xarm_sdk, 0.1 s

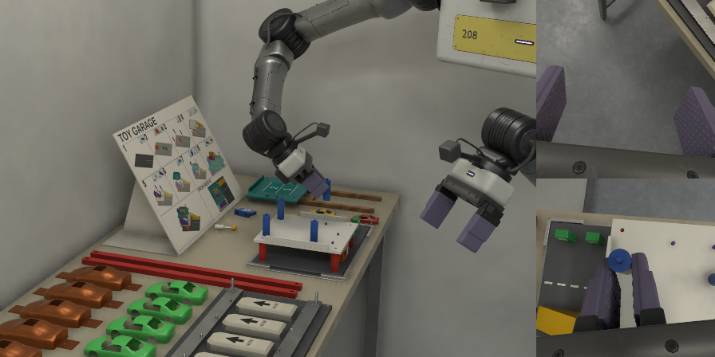R 257 -301 151, -50 50 -70, 70 71 1, 14. L 466 198 262, 54 -19 -82, -34 -94 0, 94. Base. Camera 1451 893 724, -62 -72 -31, -76 65 2
right.set_servo_cartesian([256.9, -301.4, 150.7, 179.4, -45.2, 136.0])
right.set_gripper_position(127)
left.set_servo_cartesian([465.5, 197.6, 261.7, -179.7, -34.9, -19.9])
left.set_gripper_position(850)
base.move(0.0, 0.0, 0.0)

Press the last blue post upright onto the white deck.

right.set_servo_cartesian([256.9, -301.6, 118.8, 179.5, -44.8, 135.9])
right.set_gripper_position(1)
left.set_servo_cartesian([465.6, 197.6, 261.6, -179.7, -34.9, -19.9])
base.move(-0.1, 0.2, 0.0)
